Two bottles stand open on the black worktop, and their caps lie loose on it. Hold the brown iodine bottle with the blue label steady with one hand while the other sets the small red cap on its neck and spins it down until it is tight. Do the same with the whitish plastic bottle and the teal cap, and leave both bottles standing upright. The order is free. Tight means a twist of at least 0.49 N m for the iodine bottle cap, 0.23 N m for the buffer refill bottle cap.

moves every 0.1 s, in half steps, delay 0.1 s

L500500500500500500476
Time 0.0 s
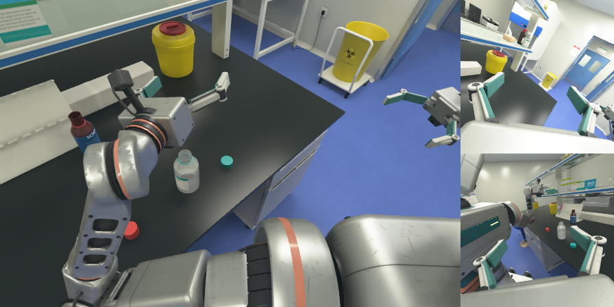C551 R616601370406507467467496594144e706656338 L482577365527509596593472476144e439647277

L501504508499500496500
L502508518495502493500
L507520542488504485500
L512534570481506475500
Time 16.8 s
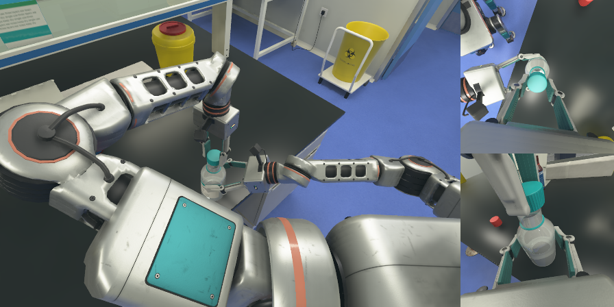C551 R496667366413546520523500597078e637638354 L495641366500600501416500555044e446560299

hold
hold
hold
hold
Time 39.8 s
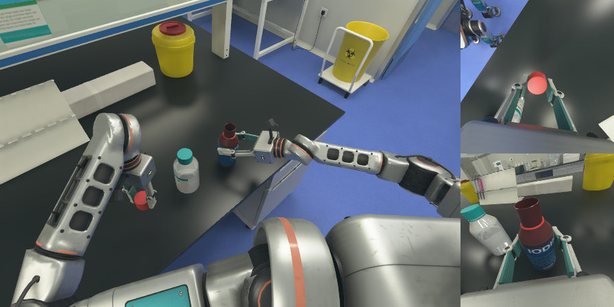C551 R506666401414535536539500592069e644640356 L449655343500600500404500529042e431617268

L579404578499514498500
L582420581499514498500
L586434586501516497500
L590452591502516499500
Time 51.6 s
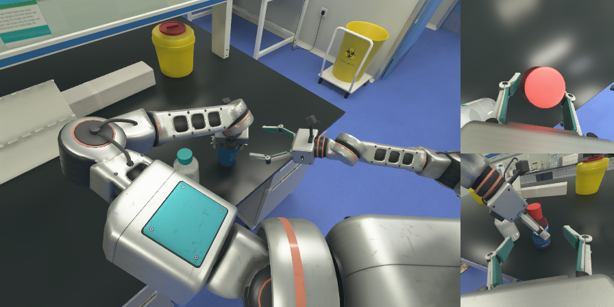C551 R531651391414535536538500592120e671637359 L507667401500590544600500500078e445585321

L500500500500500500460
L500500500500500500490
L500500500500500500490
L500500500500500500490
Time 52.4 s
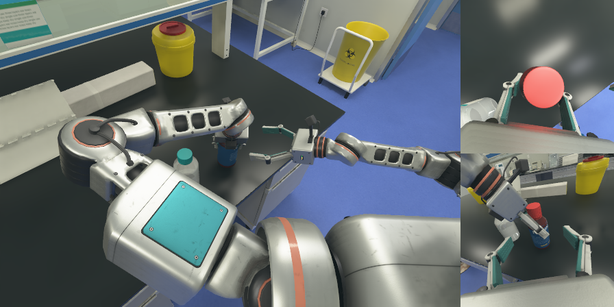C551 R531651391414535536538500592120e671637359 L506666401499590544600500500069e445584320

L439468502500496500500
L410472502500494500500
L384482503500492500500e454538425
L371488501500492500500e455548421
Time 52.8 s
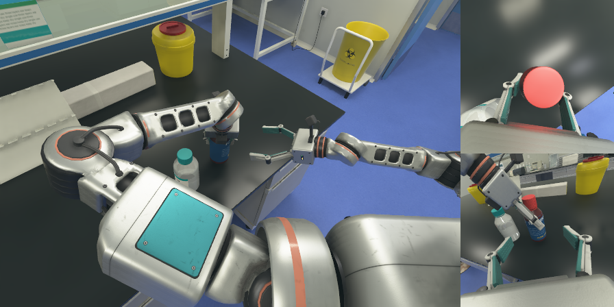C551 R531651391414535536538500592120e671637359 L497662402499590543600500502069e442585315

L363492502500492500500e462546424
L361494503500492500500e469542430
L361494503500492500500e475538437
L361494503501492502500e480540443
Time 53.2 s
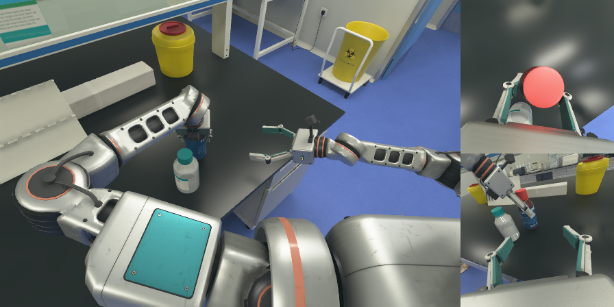C551 R531651391414535536538500592120e672637359 L472660402498590543600499507069e434594300

L361494503501492502500
L361496503501490502500
L361498503500490500500
L361498503501490502500
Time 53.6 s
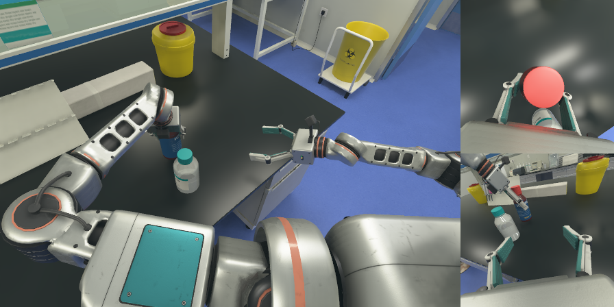C551 R531651391414535536538500592120e671637359 L453660403496590543599500511069e432598294

L361498503501492502500
L361500503501492502500
L361500503501492502500
L361502503501490502500
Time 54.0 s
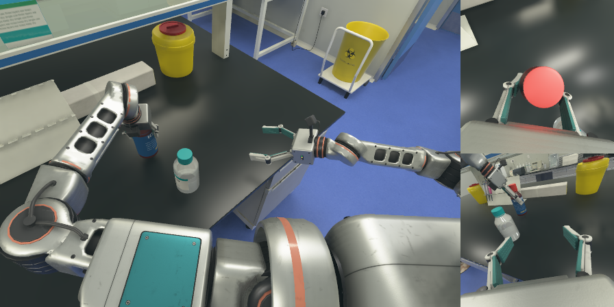C551 R531651391414535536538500592120e672637359 L428660403494590543599500516069e431601291

L361502503501490502500
L361502503501490502500
Re499500498 L361502503501492502500e508486535
L363502504501492502500
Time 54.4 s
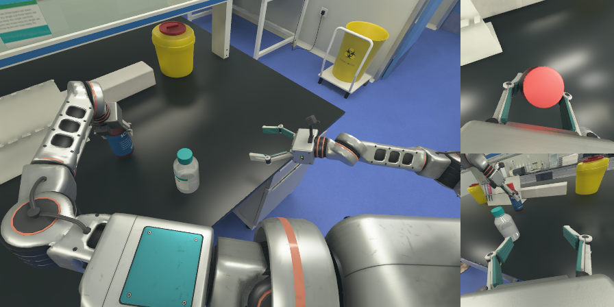C551 R531651391414535536539500592120e671637359 L408661403492590542598499520069e432600293

L375506502501492502500
L393512502
L420520503501494502500
L448526502
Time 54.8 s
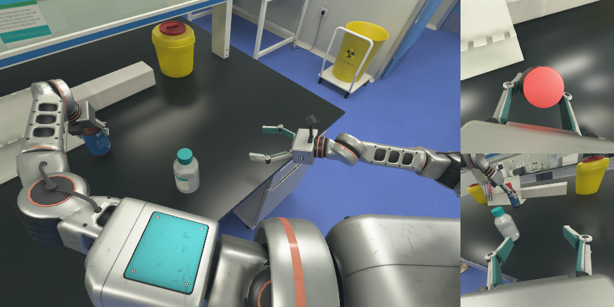C551 R531651391414535536539500592120e671637359 L387663404490590542597499524069e434597303

L473526501
L490522501501498502540
L498514501501500502540
L500506500501500502540
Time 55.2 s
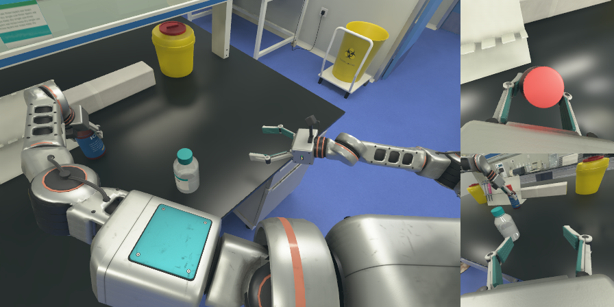C551 R531651391414535536538500592120e671637359 L383667404489590543597500525077e435598305

R500500500 L499504498500500500540
L499502498500500500520
hold
hold
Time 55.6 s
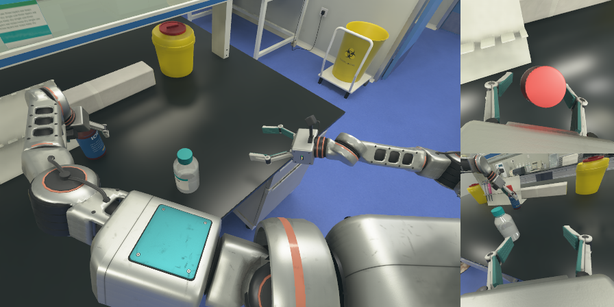C551 R531651391414535536538500592120e671637359 L383667404489590543597500525120e435598305

hold
hold
hold
L501488496
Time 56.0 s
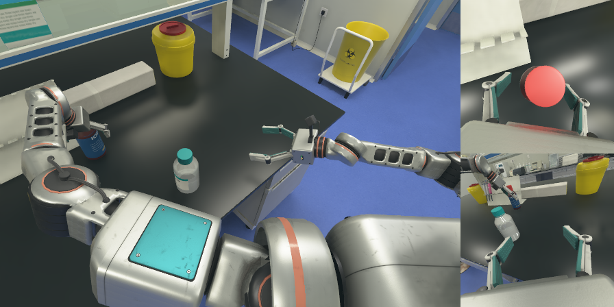C551 R531651391414535536538500592120e671637359 L383667404489590543597500525120e435598305

L502472489
L506442475
L510414462
L512390451
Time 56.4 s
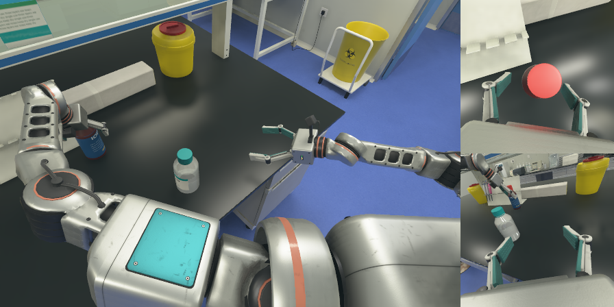C551 R531651391413535536538500592120e671637359 L384660401489590543597500525120e434597300

L514376444
L515370440
L517368439
L515376442
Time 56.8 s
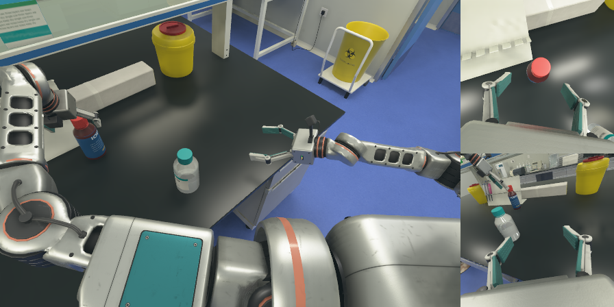C551 R531651391413535536538500592120e671637359 L386640392489589543597500525120e431598290

L515388448
L511416460
L507440472
L505468483
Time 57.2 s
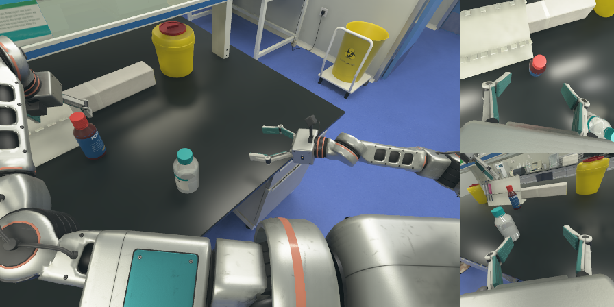C551 R531651391413535536538500592120e671637359 L388625385489589543597500525120e431598287

hold
hold
hold
hold
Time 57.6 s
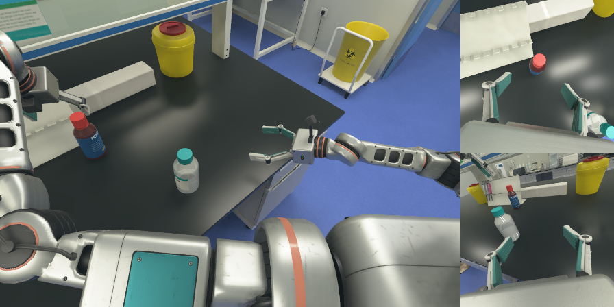C551 R531651391414535536538500592120e671637359 L389623384489590543597500525120e431597286

hold
hold
hold
hold
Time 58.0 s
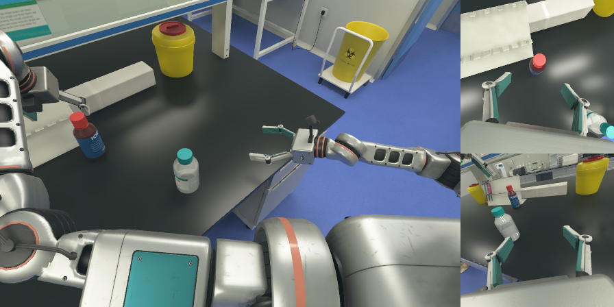C551 R531651391414535536538500592120e671637359 L389623384489590543597500525120e431597287

hold
hold
hold
hold
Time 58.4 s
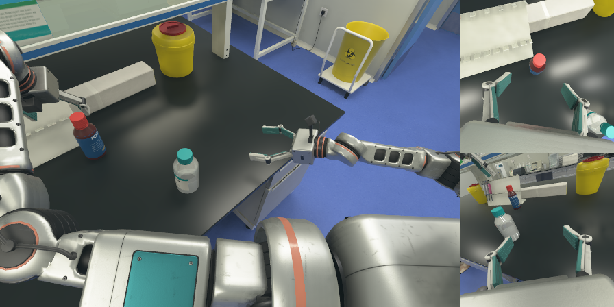C551 R531651391414535536538500592120e671637359 L389623384489590543597500525120e431597287

done
